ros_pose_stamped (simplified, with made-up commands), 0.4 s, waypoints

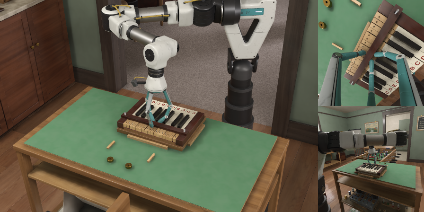R 421 -437 72, 10 -5 -99, -86 50 -12, 27, tips 0 -26 199, 14 10 197, -13 10 196. Base. Camera 1845 -456 1072, -84 2 -54, 4 100 -3
pose: {position: {x: 0.4210, y: -0.4372, z: 0.0722}, orientation: {x: -0.498, y: 0.865, z: -0.049, w: 0.031}}
gripper: {position: 0.0269}
thumb: {thumb_x: 0.0000, thumb_y: -0.0260, thumb_z: 0.1989}
index: {index_x: 0.0137, index_y: 0.0101, index_z: 0.1968}
middle: {middle_x: -0.0130, middle_y: 0.0103, middle_z: 0.1964}
base: {forward: 0.0000, left: 0.0000, turn_left: 0.000}

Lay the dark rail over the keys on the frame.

pose: {position: {x: 0.4221, y: -0.4377, z: 0.0916}, orientation: {x: -0.498, y: 0.865, z: -0.048, w: 0.030}}
gripper: {position: 0.0370}
thumb: {thumb_x: 0.0000, thumb_y: -0.0250, thumb_z: 0.1990}
index: {index_x: 0.0208, index_y: 0.0135, index_z: 0.1987}
middle: {middle_x: -0.0208, middle_y: 0.0128, middle_z: 0.1986}
base: {forward: 0.0000, left: 0.0001, turn_left: 0.000}
